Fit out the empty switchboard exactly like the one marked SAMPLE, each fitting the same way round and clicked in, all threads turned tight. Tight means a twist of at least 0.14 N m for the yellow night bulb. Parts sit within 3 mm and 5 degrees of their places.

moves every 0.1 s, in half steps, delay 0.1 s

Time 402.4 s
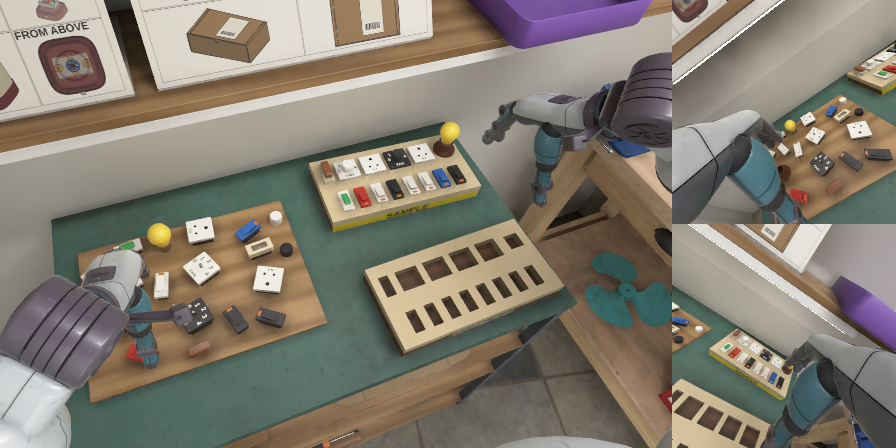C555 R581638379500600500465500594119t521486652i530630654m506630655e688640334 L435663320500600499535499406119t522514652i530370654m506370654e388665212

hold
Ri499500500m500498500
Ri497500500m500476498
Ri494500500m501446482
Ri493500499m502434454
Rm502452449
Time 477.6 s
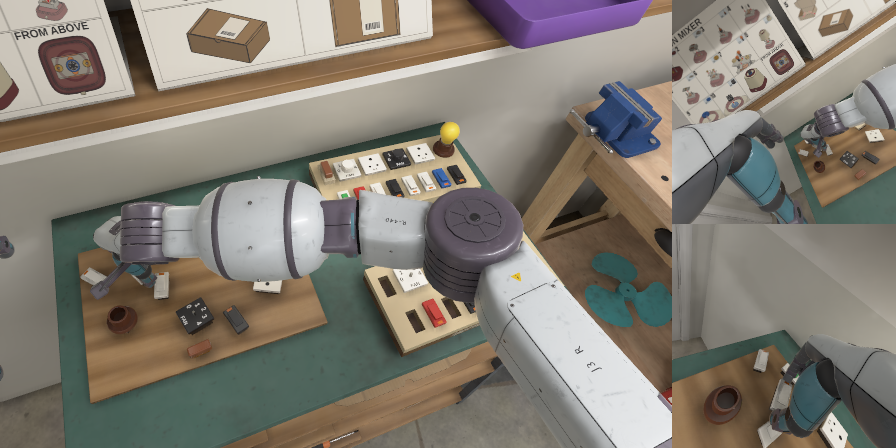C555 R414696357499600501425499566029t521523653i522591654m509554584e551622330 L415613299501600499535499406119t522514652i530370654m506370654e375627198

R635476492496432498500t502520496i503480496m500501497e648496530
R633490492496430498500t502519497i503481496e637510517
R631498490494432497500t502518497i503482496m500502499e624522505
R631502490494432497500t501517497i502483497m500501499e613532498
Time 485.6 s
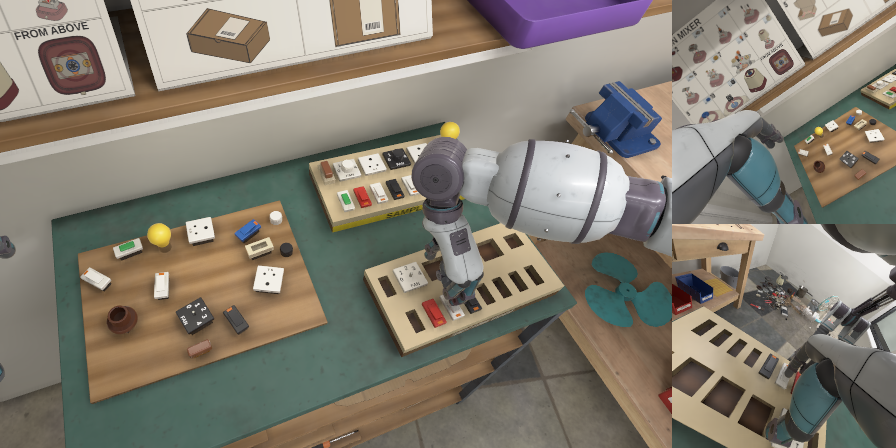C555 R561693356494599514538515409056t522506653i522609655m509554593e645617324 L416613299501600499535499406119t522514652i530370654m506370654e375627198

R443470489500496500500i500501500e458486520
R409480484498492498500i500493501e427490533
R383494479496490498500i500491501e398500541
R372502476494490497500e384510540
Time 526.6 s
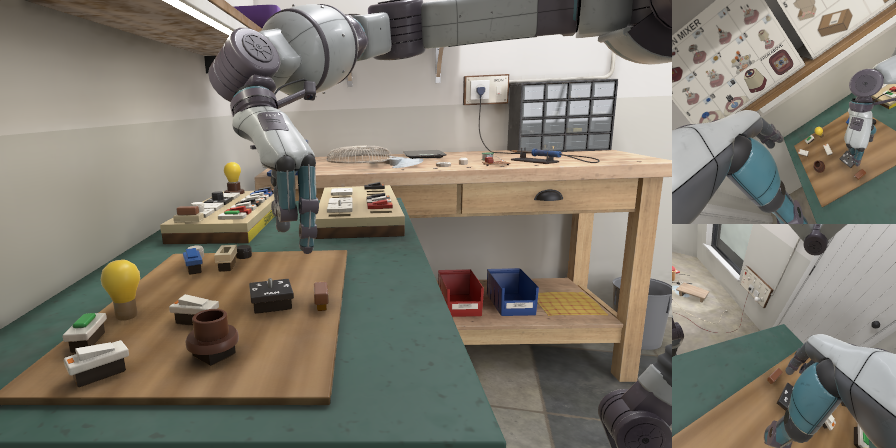C514 R481540404502600501533500406061t521503653i522613655m509554592e533462516 L500462354501600500600499493119t522514652i530370654m506370654e575477275

R472526444498518505500
R484520472499510504500
R494516489499504503500
hold
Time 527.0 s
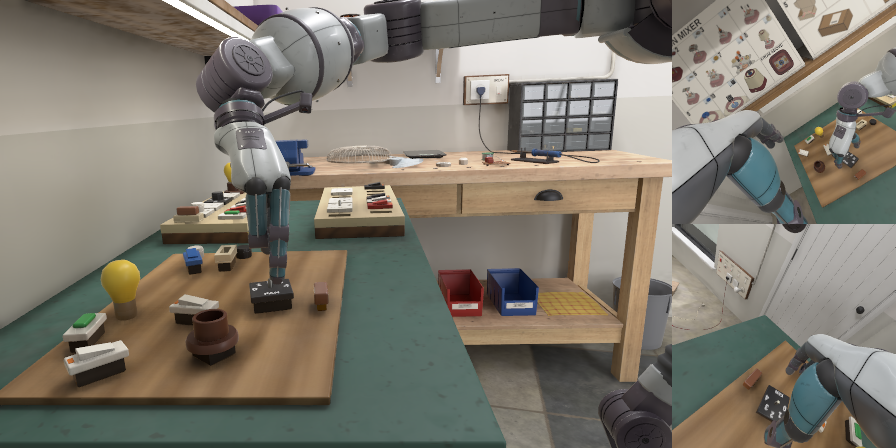C514 R476544394501600500522500402061t521503653i522613655m509554592e530464506 L500462353501600500600499493119t522514652i530370654m506370654e575477275

R500504500
hold
hold
hold
hold
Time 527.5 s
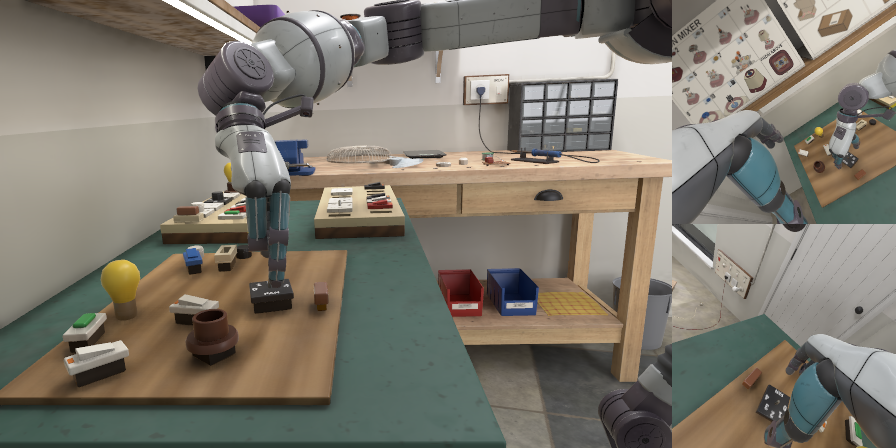C514 R476545394500600499522499402061t521503653i522613655m509554592e530465506 L500462354501600500600499493119t522514652i530370654m506370654e575477275

R497520503500502500500t500503500i500497500
R494538506t500506500i500494500
R494542506t500509500i500491500
R495530504t500511500i500490500e498514494
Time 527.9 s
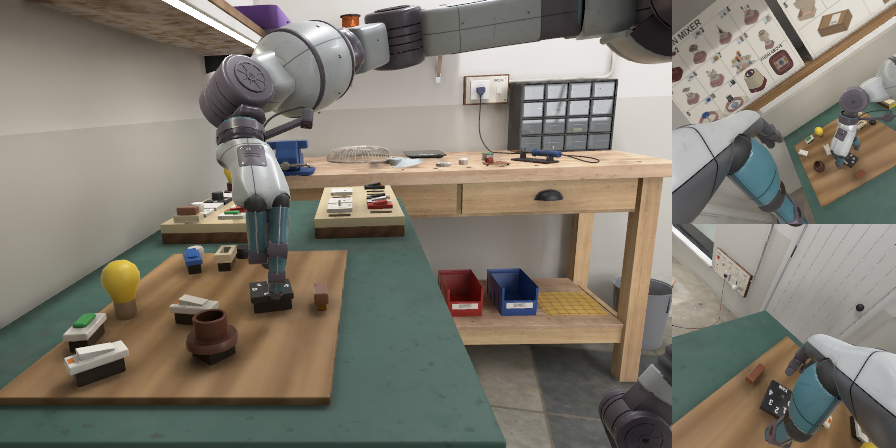C514 R475550395500600499521499402055t521507653i522609655m509554592e530468506 L500462354501600500600499493119t522514652i530370654m506370654e575477275

R498520501t500511500i500489500
R500510500t500511500i500489500
Rt500510500i500489500
Rt500508500i500495500
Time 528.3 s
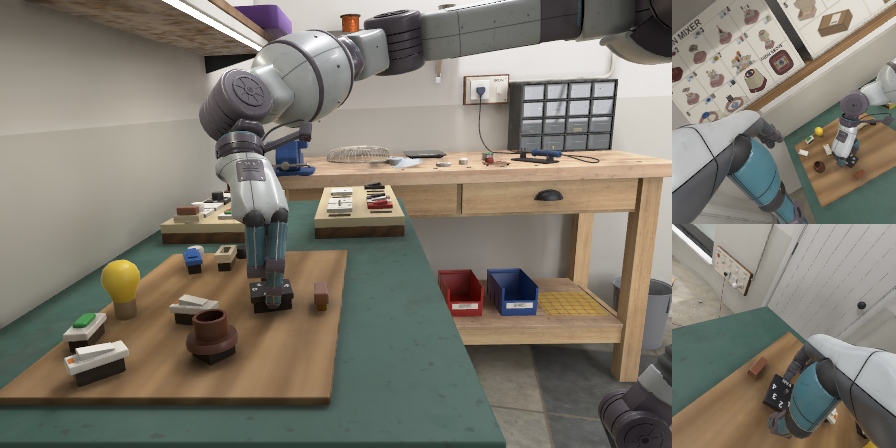C514 R475554395500600499521499402034t521520653i522595655m509554592e530470505 L500462354501600500600499493119t522514652i530370654m506370654e575477275

Rt500497500i500499500
R500502500t501508499i502489499m500500499
Rt501519496i503477495m500500496
R500498500t502530493i504470492
R501488502t502528494i504473493m500500496
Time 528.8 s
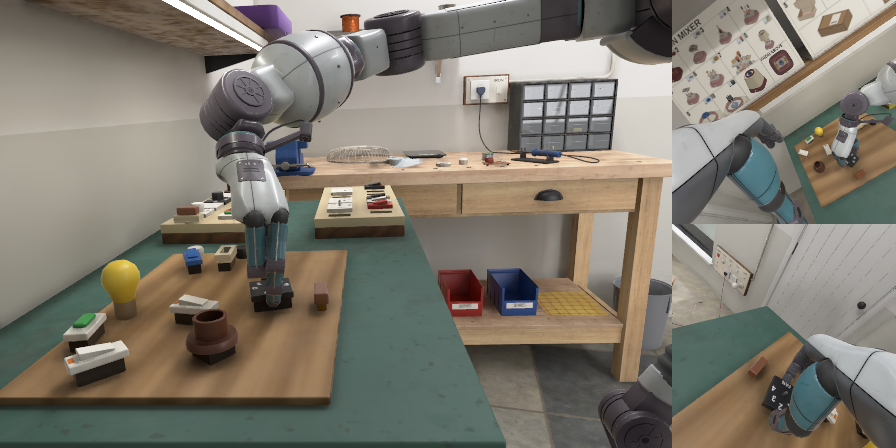C514 R475554395500600499521499402030t521522653i522591655m509554591e530470505 L500462354501600500600499493119t522514652i530370654m506370654e575477275

R503474508500498500500t502530493i504472493m500500496
R505456528500492500500t502528494i504473493m500500496
R508442554499486498500t502526495i504475494m500500496e509470544
R513438586499478498500t502524495i504476495m500500496e515468562
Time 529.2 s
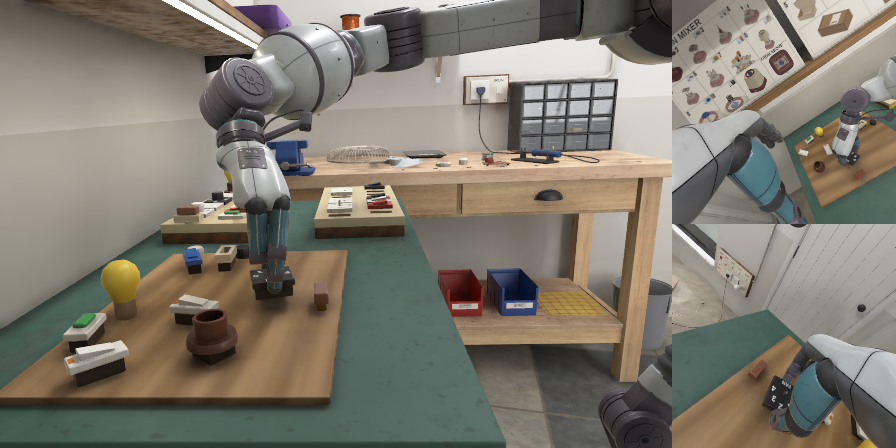C514 R476549397500600500523500403029t521523653i522591654m509554585e531468508 L500462353501600500600499493119t522514652i530370654m506370654e575477275

R519446610499470498500t502522495i503478495m500500496e521476573
R522468624501466497500t502521496i503479496m500500497e526490576
R523484627501464497500t502520497i502480496m500501497e529498570
R523494627501462497500t501519497i502481496e529500566
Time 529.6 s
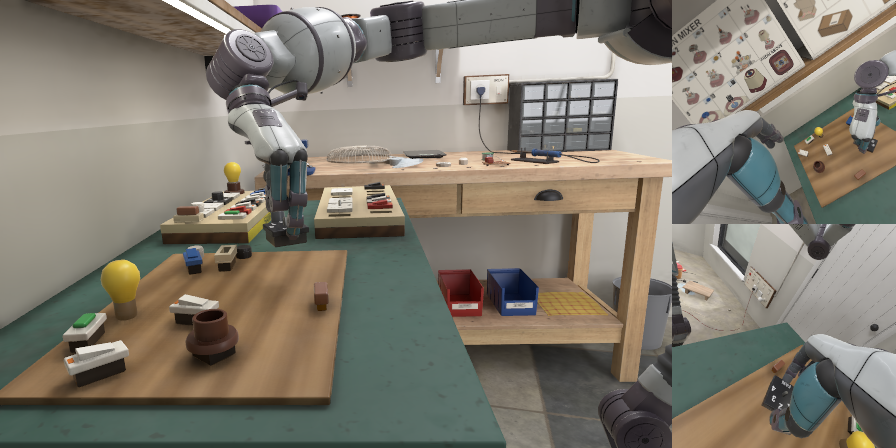C514 R479538419500600499542499409030t521523653i522591655m509554581e535463523 L500462354501600500600499493119t522514652i530370654m506370654e575477275

R521498628501464497500t501518497i502482496m500501499e530498562
R524502629503464497500e531500559
R522498630504464499500t501517497i502483497e532496556
R524500629501462497500e531496553
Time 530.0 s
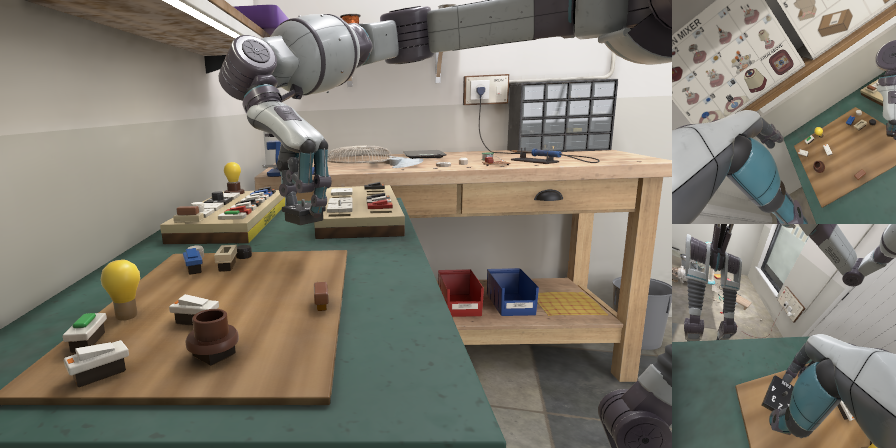C514 R484537446499600499565500424030t521522653i522591655m509555579e542463538 L500462353501600500600499493119t522514652i530370654m506370654e575477275

R524500629501462497500e532492550
R524500629503464497500e534492549
R524498629504464499500e534490548
R524502629504464499500e535492547
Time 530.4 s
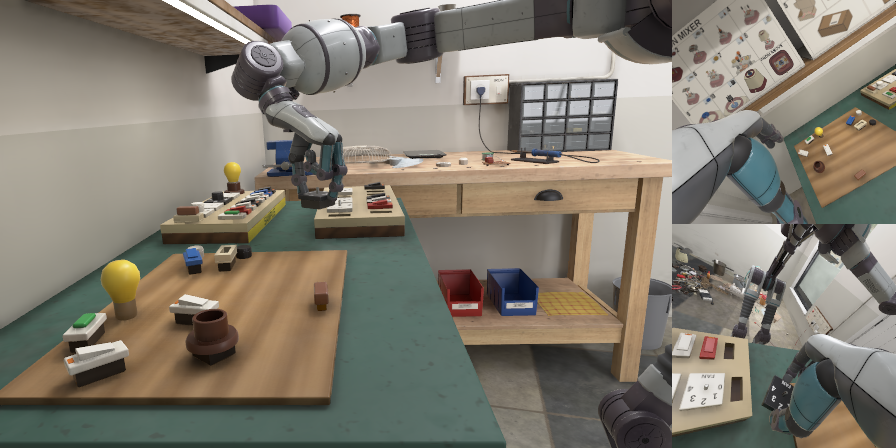C514 R490537473499600499583500444030t521522653i522591655m509555579e550461550 L500462354501600500600499493119t522514652i530370654m506370654e575477275

R522500630502464499500e534490543
R524500629503464497500e539490544
R524500629504464499500e538490542
R523506626502464499500e540494541
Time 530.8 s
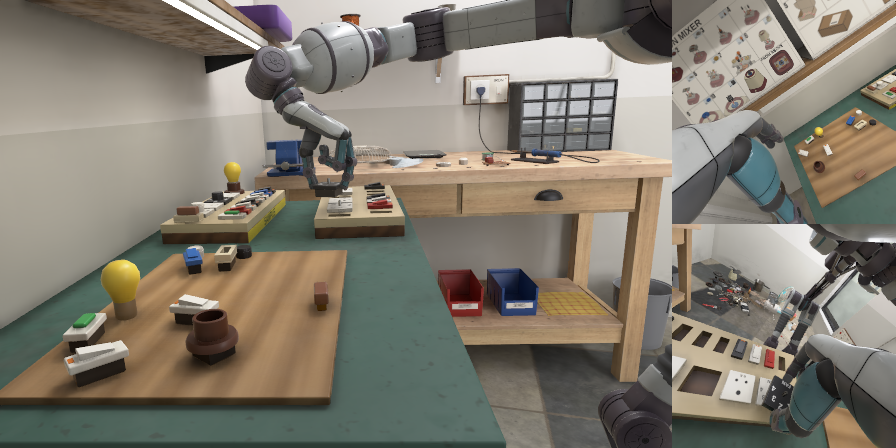C514 R495537501499600499595500467030t521522653i522591655m509555579e559460561 L500462354501600500600499493119t522514652i530370654m506370654e575477275

R522512617502466499500e538494537
R518522595504474499500e528502526
R514524569504480499500e519504517
R508520540502488499500
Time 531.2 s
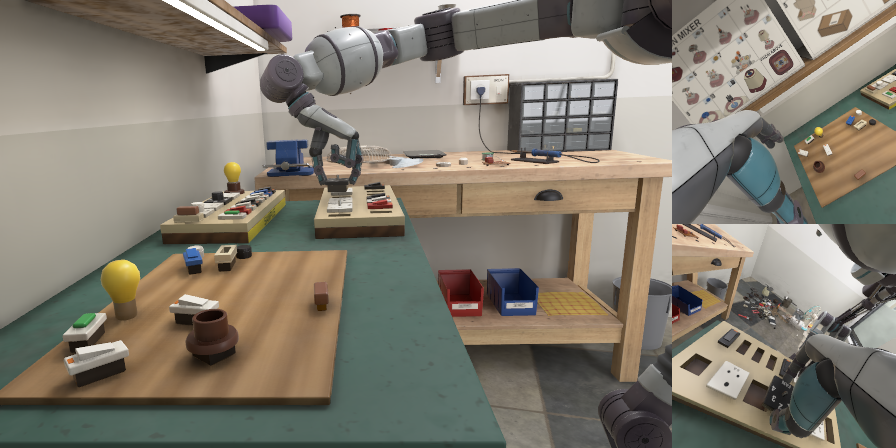C514 R499540525499600499600501490030t521522653i522591655m509555579e567459569 L500462354501600500600499493119t522514652i530370654m506370654e575477275

R503516516
R499508504
hold
R500502500502500499500
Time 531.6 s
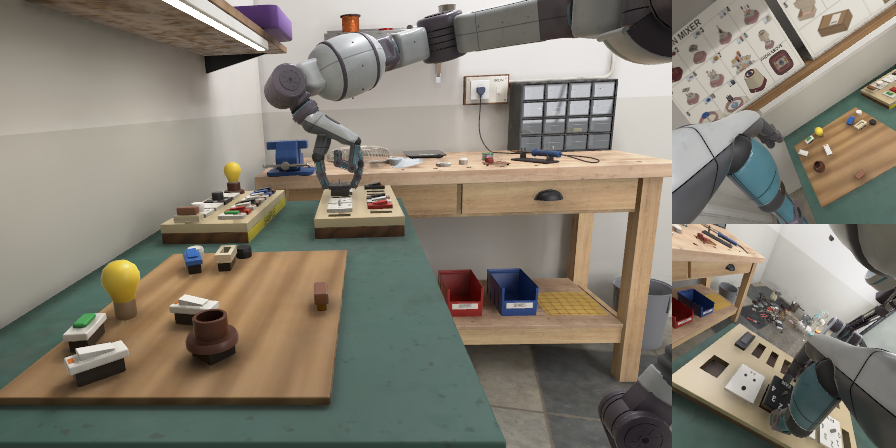C514 R500544530500600499600500496030t521522653i522591655m509555579e568460570 L500462354501600500600499493119t522514652i530370654m506370654e575477275

hold
hold
hold
R500498500503498503500
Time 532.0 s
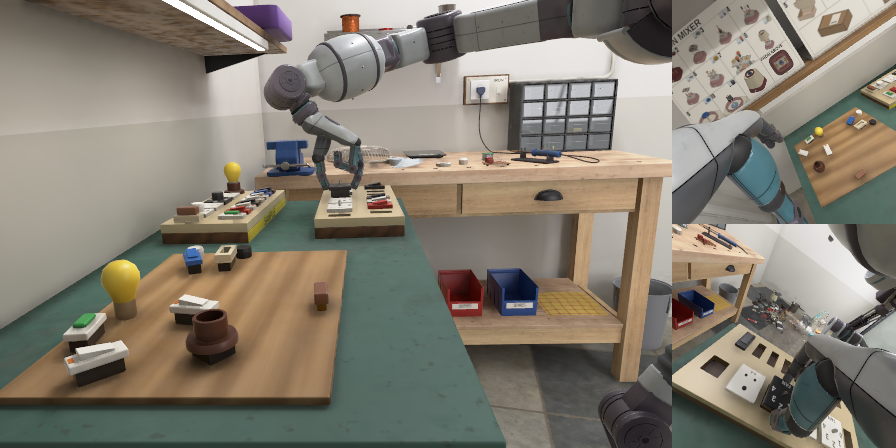C514 R500544530500600500600500496030t521522653i522591655m509555579e568460570 L500462354501600500600499493119t522514652i530370654m506370654e575477275

R502498499511498507500
R504502499513498508500
R503506497511500507500
R503508497506500504500
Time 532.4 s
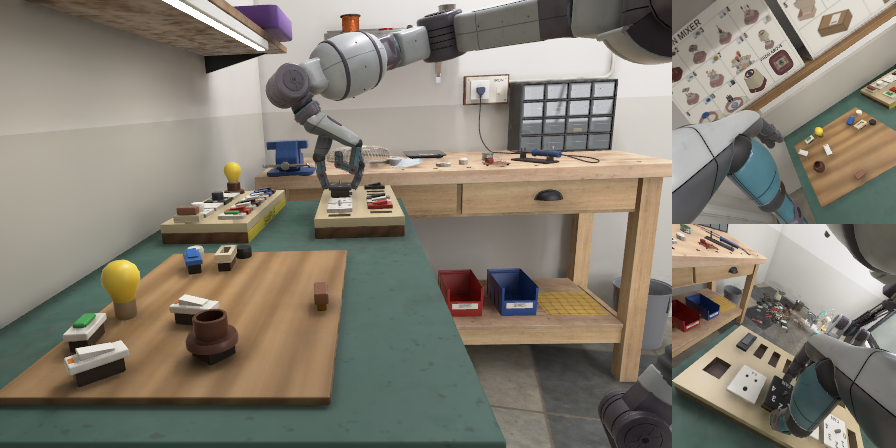C514 R500544530496600506600504497030t521522653i522591655m509555579e568459570 L500462354501600500600499493119t522514652i530370654m506370654e575477275

R501508497
R503508497
R504504494
R506502494
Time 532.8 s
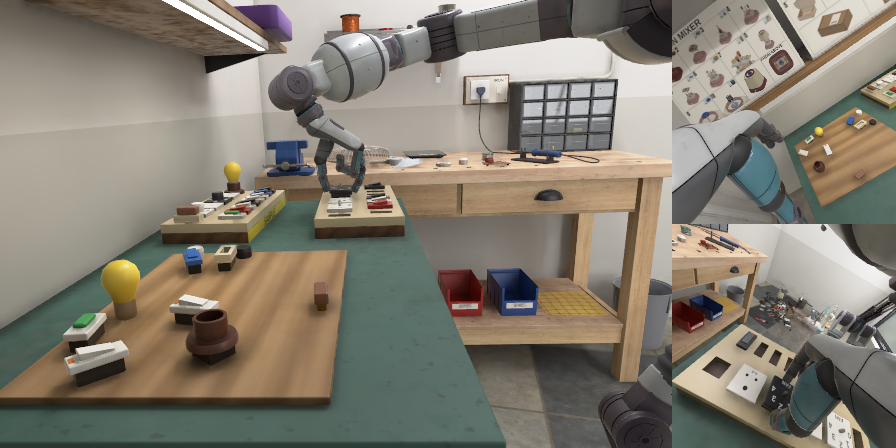C514 R501546530494599509600506497030t521522653i522591655m509555579e569460570 L500462354501600500600499493119t522514652i530370654m506370654e575477275

R504502494
R503504497497500497500
R498506501491500493500t501517497i502485497
R497510503488500491500
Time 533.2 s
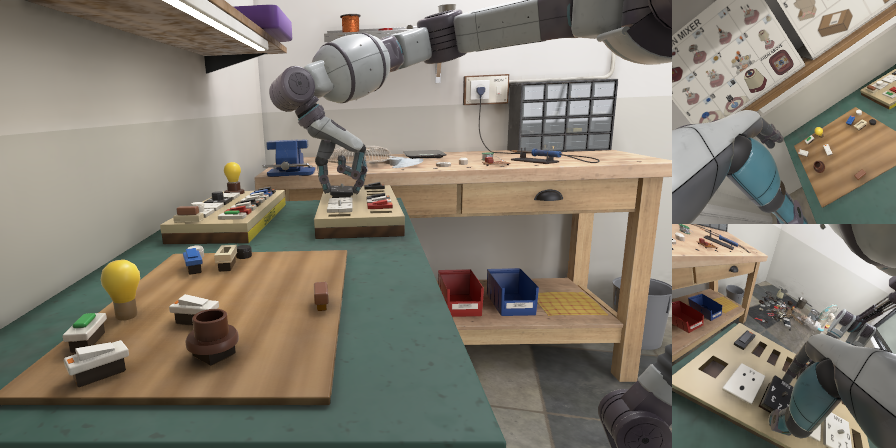C514 R501546529494600508600506497031t522521653i522590655m509555579e569460570 L500462354501600500600499493119t522514652i530370654m506370654e575477275

R498512505488500491500
R498510505491500493500
R498510505
R497506503t501519497i502484497
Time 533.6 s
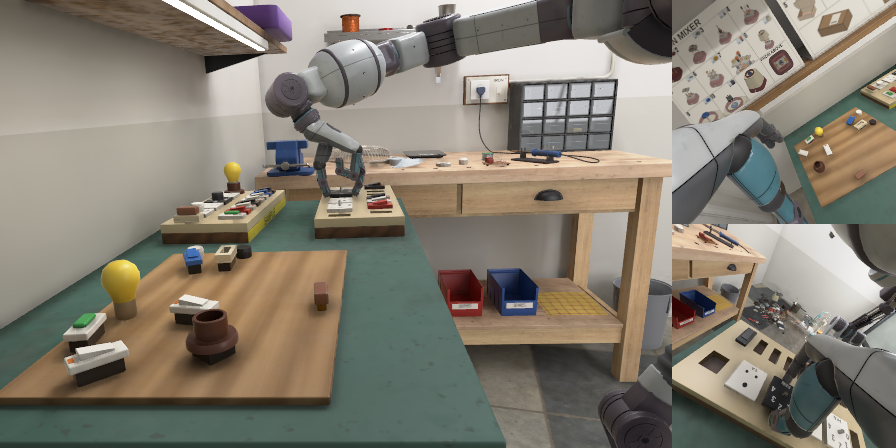C514 R501548530501600500600499497031t522521653i522590655m509555579e568463569 L500462354501600500600499493119t522514652i530370654m506370654e575477275

hold
Rt502519497i502482496
hold
hold
Rt501511499i501490499
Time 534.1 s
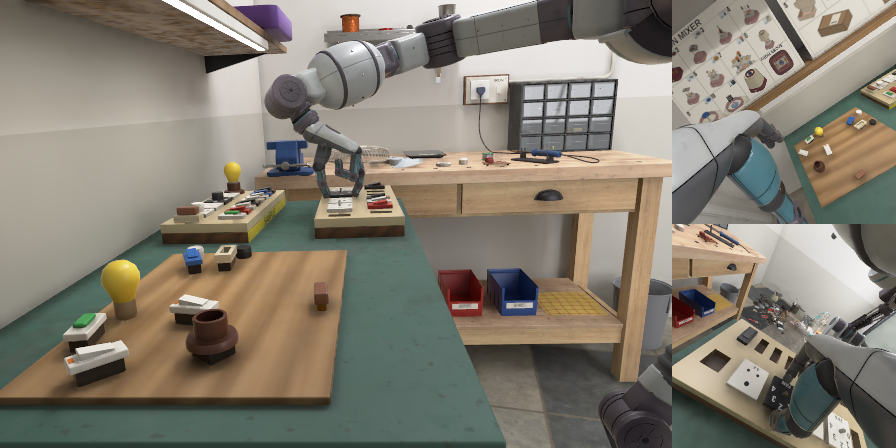C514 R501549530501600500600499497031t521522653i522590655m509555579e567463569 L500462353501600500600499493119t522514652i530370654m506370654e575477275

Rt500502500i500498500
R501500502t500499500i500501500
R500500500
R498498501t500499500
R498494501t500499500i500501500e497490499
R500478500t500496500i500504500
R499462498t500492500i499510500m500499506
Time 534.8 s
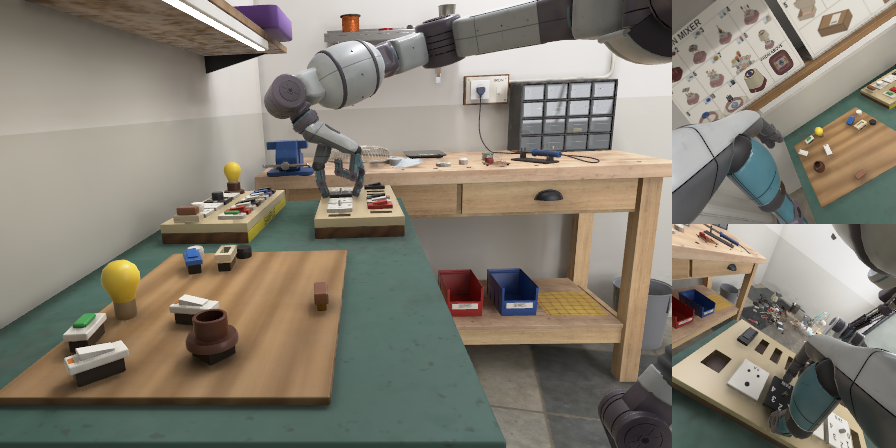C514 R501548530501600500600499497034t521520653i522593655m509555579e567462569 L500462354501600500600499493119t522514652i530370654m506370654e575477275

R496462499t500491500i500511500m500500507
R485470501t500495500i500507500m500500507
R452484502500500500500t500499500m500500507
R420498501m499499506e448502448
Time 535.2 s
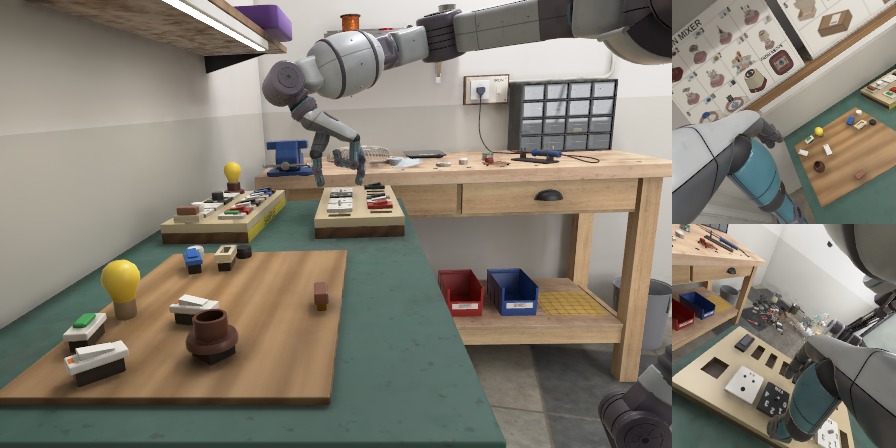C514 R499541530501600500600499497048t521511653i521604655m509555586e567460569 L501462354501600500600499493119t522514652i530370654m506370654e575477275

R425516499m499500505e447502444
R446526498501500502500m500500503e462506458
R475528500e482514479
R494522502
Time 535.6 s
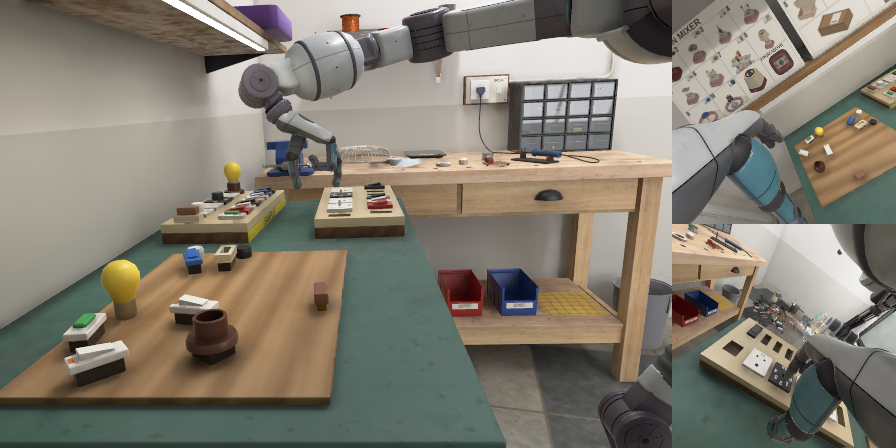C514 R486542530501600499600499497047t521512653i521604655m508554592e557461559 L500462353501600500600499493119t522514652i530370654m506370654e575477275

R503526501
R501530502
R498530501
R500536500
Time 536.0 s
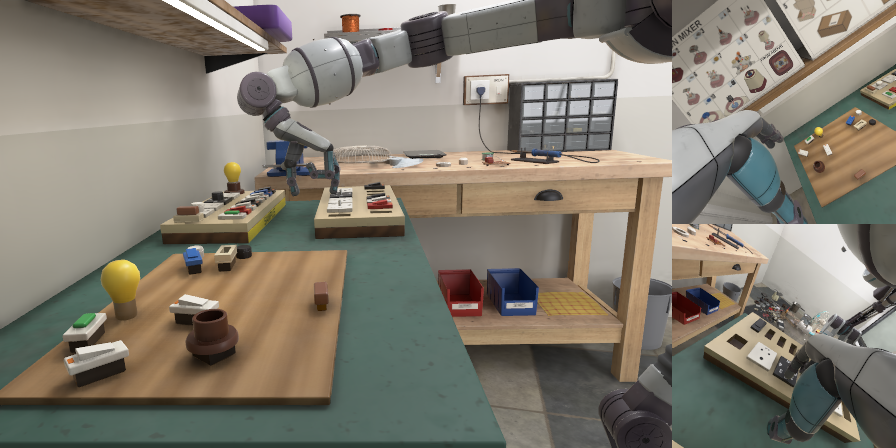C514 R484547530501600500600499497047t521512653i521604655m509554593e556463557 L501462354501600500600499493119t522514652i530370654m506370654e575477275

R500536500501500504500
hold
hold
hold
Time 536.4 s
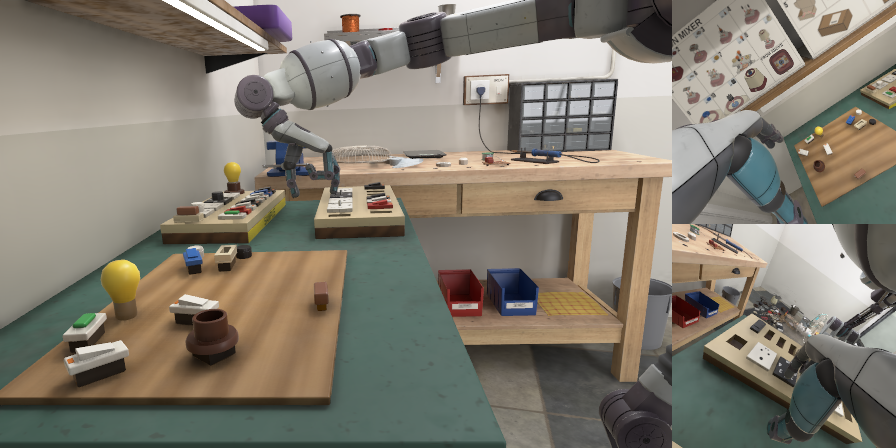C514 R484547530504600501600496497047t521512653i522604654m509554593e554464555 L501462353501600500600499493119t522514652i530370654m506370654e575477275

R501520502t500502500i500498500
R500506500t500503500i500496500
R499494498499502509500t501512500i501488500m500500497
R502482493499506509500t501521498i502478498m500499496e512482517
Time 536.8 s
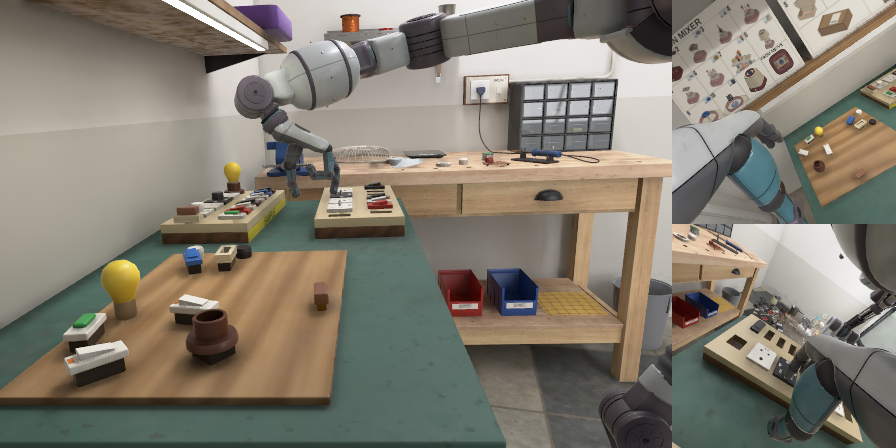C514 R484547530503600501600497497045t521513653i522603654m509554593e555464556 L500462353501600500600499493119t522514652i530370654m506370654e575477275

R507464470500518506500t501523497i502477497m500499496e514476516
R514454444499532504500t500492500i499509500m500500503e512480515
R520466412498546501500i498517502m500500503e510494511
R521482389498560501500e510502511
